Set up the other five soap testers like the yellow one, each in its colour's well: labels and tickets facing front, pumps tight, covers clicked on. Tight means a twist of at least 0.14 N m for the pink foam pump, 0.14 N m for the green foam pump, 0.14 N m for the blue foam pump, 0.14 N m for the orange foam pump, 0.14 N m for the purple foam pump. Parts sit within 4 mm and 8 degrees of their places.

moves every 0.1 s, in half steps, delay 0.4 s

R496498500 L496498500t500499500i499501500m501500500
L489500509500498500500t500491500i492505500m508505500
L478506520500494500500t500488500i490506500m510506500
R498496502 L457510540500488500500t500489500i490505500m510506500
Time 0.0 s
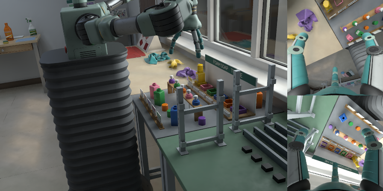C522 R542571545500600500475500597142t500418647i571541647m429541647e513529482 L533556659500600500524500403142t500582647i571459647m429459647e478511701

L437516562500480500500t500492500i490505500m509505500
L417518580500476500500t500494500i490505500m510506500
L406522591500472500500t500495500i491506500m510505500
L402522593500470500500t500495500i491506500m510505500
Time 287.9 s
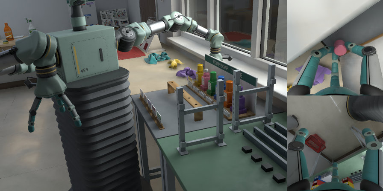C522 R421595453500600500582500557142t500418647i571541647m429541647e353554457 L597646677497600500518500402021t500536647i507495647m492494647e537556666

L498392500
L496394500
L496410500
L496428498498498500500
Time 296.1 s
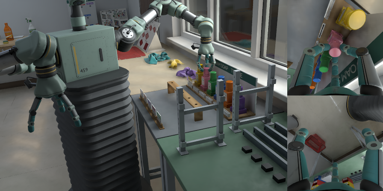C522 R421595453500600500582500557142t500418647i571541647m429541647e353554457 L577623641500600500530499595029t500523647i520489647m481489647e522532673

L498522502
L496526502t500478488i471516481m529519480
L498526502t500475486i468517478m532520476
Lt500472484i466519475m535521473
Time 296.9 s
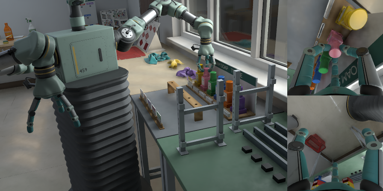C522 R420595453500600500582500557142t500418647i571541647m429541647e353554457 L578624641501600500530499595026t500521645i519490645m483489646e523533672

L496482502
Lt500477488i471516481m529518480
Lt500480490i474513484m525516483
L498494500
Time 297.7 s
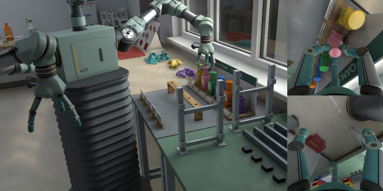C522 R421595453500600500582500557142t500418647i571541647m429541647e353554457 L577622641500600500530500595026t500521646i519490646m483489646e522532672

L496500500
L496504500
L498508500
L498506500
hold
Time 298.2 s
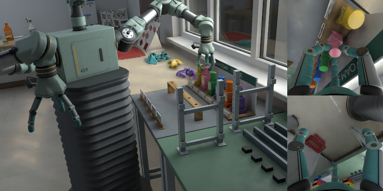C522 R421595453500600500582500557142t500418647i571541647m429541647e353554457 L578622641500600500530500595026t500521645i519490645m483489646e522532672

hold
Lt500478489i472515482m527517482
L496490502t500492497i490505496m510506496
L496468502t500501500i501500500m499500500e492494503
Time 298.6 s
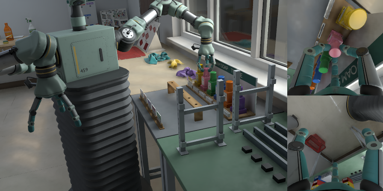C522 R421595453500600500582500557142t500418647i571541647m429541647e353554457 L578624641500600500530500595026t500521645i519490645m483489646e523533672

L494444501t500502500i501499500m499499500
L484436501500508500500t500503499i502499499m498499499
L466446501500518500500t500503499i503498499m497498499
L438482501500534500500t500503500i503498500m495498500
L416518501500546500500t500503501
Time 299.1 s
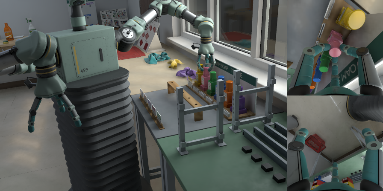C522 R421595453500600500582500557142t500418647i571541647m429541647e353554457 L578620641500600500530500595031t500524646i521489646m481488647e521531673

L402548503500554500500i502498501
L402560505498556500500t500502501
L418558503498546500500m499500500
L440550501500534502500
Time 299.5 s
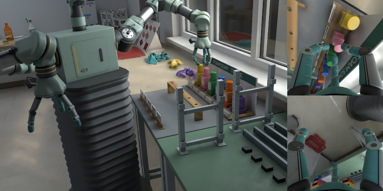C522 R421595453500600500582500557142t500418647i571541647m429541647e353554457 L569615641500600501546499589038t500527646i524487646m477486646e515527675

L466532501500518502500
hold
L496502500
hold
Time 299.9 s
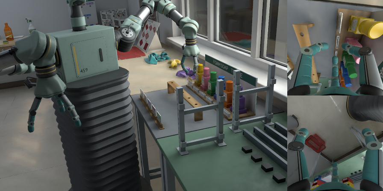C522 R421595453500600500582500557142t500418647i571541647m429541647e353554457 L556625642501600500568500574041t500529647i525486646m476486646e510527678

hold
R496494502 L498494500
R498486500e502488500 L498486500e500494504
R498472500e502474500 L498472500e500482504
R498458500e502460500 L498456502e500464502
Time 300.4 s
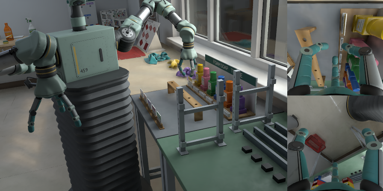C522 R421595453500600500582500557142t500418647i571541647m429541647e353554457 L553628641500600500572500570041t500529647i525486646m476486646e510527679

R498446502e502450500 L498444502e498450500
R496440502e502446500 L498438502e498444498
R498442500e502446500 L498442500e500446500
R498442500e502446500 L498444500e500446500
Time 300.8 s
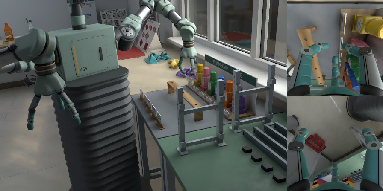C522 R421592453500600500582500557142t500418647i571541647m429541647e353552457 L553625641500600500572500570041t500529647i525486646m475486646e509526679

R498448500e502450500 L498448500e502450500
R498448502e502450500 L498448500e502450500
R496448502e502450500 L496446500e502450500
R498444500e502448500 L496444500e502448500
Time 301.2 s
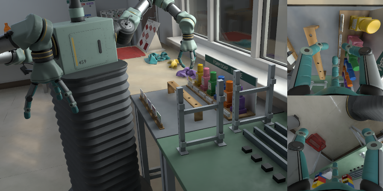C522 R421583453500600500582500557142t500418647i571541647m429541647e353543457 L553615641500600500572500570041t500529647i525486646m475486646e509517679

R496446500e502448500 L498446502e502448500
R498448500e502450500 L498448502e502450500
R498450502e502452500 L498450502e504452500
R498448502e502450500 L498448500e502448500
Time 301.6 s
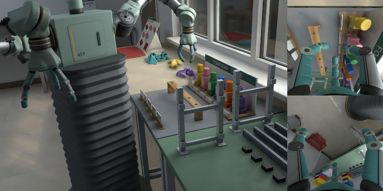C522 R421572453500600500582500557142t500418647i571541647m429541647e353532457 L553605641500600500572500570041t500529647i525486646m475486646e508506679

R498450502e502450500 L498448500e504450500
R496450500e500450500 L498450500e504450498
R496454500e500456500 L498454500e504454500
R496464500e500462498 L498464502e508460499
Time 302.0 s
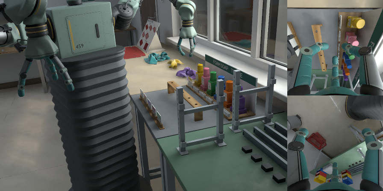C522 R421564453500600500582500557142t500418647i571541647m429541647e353525457 L553597641500600500572500570041t500529647i525486646m475486646e508500679

hold
hold
L496498500
hold
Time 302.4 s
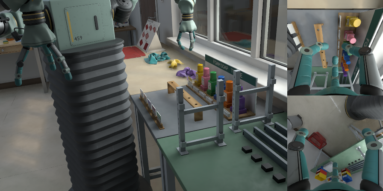C522 R421556453500600500582500557142t500418647i571541647m429541647e353517457 L553589641500600500572500570041t500529647i525486646m475486646e509491679

hold
hold
hold
B503496506
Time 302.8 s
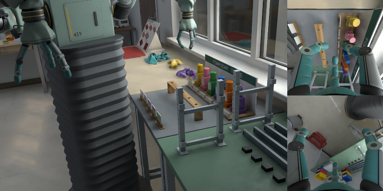C522 R421555453500600500582500557142t500418647i571541647m429541647e353514457 L553588641500600500572500570041t500529647i525486646m475486646e510488679

R498496502 B508487517
L498496498 B516476532
B523466545
B529458557
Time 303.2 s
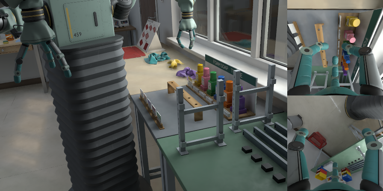C522 R421555453500600500582500557142t500418647i571541647m429541647e353514457 L553588641500600500572500570041t500529647i525486646m475486646e509488679

B534452566
B538447572
B540445575
B539446575
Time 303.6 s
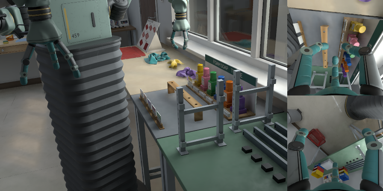C522 R429554443500600500576500565142t500418647i571541647m429541647e359514443 L542588644500600500564501577041t500529647i525486646m475486646e498488677

B537449571
B533454564
B528461555
B522469543
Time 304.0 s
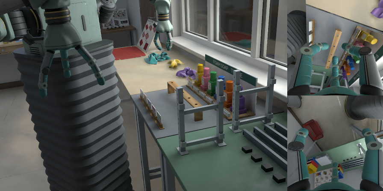C522 R450555422500600500561500579142t500418647i571541647m429541647e381514409 L518587641500600500547500588041t500529647i525486646m475486646e470488666

B515478529
B507489514
hold
hold
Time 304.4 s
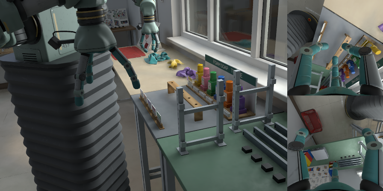C522 R471555408500600501547500588142t500418647i571541647m429541647e407514383 L500587636500600500531500595041t500529647i525486646m475486646e446488652

hold
hold
hold
hold
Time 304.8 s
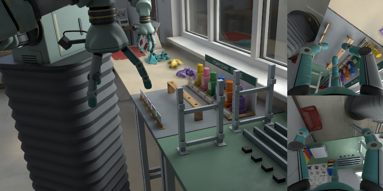C522 R476555406500600500543500590142t500418647i571541647m429541647e415514376 L496587635500600500527500596041t500529647i525486646m475486646e439488647

hold
hold
hold
hold
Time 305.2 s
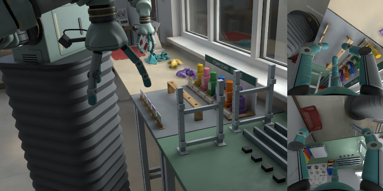C522 R476555407500600500543500590142t500418647i571541647m429541647e415514376 L496588636500600500527500596041t500529647i525486646m475486646e440488647

hold
L494520497t500497500i498501500m502501500
L489542493t500489500i491505500m509505500
L481568488t500496499i495503499m505503499
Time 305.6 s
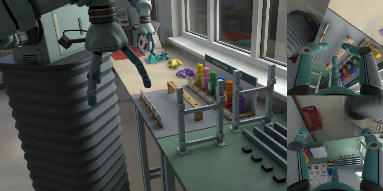C522 R475555407500600500543500590142t500418647i571541647m429541647e415514376 L496587636500600500527500596041t500529647i525486646m475486646e439488647

L473582486t500486494i483510492m517510492
L467592485t500496500i496502500m504502500
L464598483t500492497i491505496m509505496
L464600481t500504503i504497504m495497504
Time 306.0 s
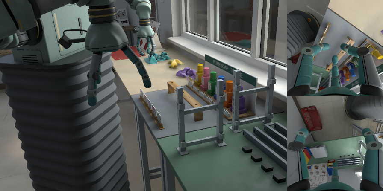C522 R476555407500600500543500590142t500418647i571541647m429541647e415514376 L495592635500600500527500596030t500522647i521488647m480488647e441489647

L464600481t500497499i495503498m505503498
L466596481t500488494i485508491m515509491
L468592483t500499500i498501500m501501500
L475580486t500506504i508495505m492495505
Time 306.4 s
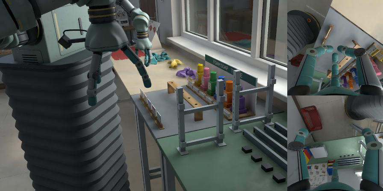C522 R476555407500600500543500590142t500418647i571541647m429541647e415514376 L490609633500600500527500596011t500514644i511494643m489494643e445496650

L481566492
L490542497
L494520499
L496506498t500501500
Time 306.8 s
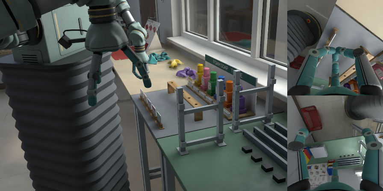C522 R476555407500600500543500590142t500418647i571541647m429541647e415514376 L484628629500600500527500596007t500514645i509495644m490495644e454509652

hold
L498500498
hold
L498498500
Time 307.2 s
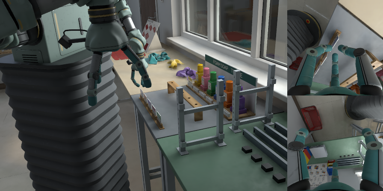C522 R476555407500600500543500590142t500418647i571541647m429541647e415514376 L483634629500600500527500596019t500518647i515491647m485491647e457513652

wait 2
L496510500
L496524498500502498500
L498536498
L500538498
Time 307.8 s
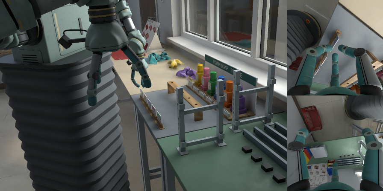C522 R476555407500600500543500590142t500418647i571541647m429541647e415514376 L483634628500600500527500596019t500518647i515491647m485491647e457514652

L500532500
L498524500
hold
hold
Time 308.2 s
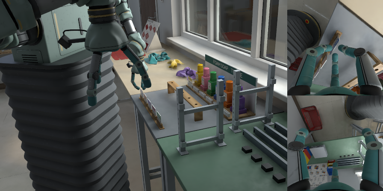C522 R476555407500600500543500590142t500418647i571541647m429541647e415514376 L483638628500600500528500596019t500518647i515491647m485491647e459516652

hold
hold
Lt500494500i495503500m505503500
hold
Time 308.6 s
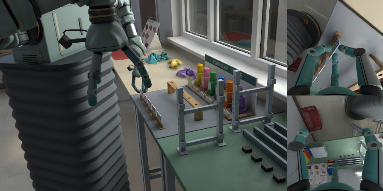C522 R476555407500600500543500590142t500418647i571541647m429541647e415514376 L483643628500600500528500596019t500518647i515491647m485491647e463520651

Lt500494500i495503500m505503500
Lt500494500i495503500m505503500
Lt500494500i495503500m505503500
Lt500496499i499501499m505503499
Li496502498m503501499
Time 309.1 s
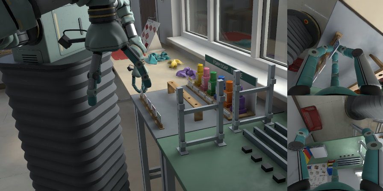C522 R476555407500600500543500590142t500418647i571541647m429541647e415514376 L483643628500600500528500596010t500513647i512493647m489493647e463520651

Lt500494497i491506495m507503496
Lt500491495i485509492m511506493
Lt500489494i483510490m514507491
L498488498
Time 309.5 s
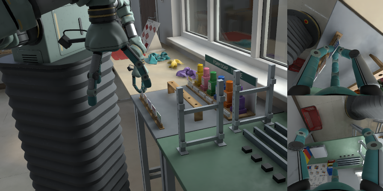C522 R476555407500600500543500590142t500418647i571541647m429541647e415514376 L483643628500600500528500596003t500508647i510494648m492496647e463520651

L498472498i485509490m513505492
L506454497
L519444492i485510490
L545444482m513506492
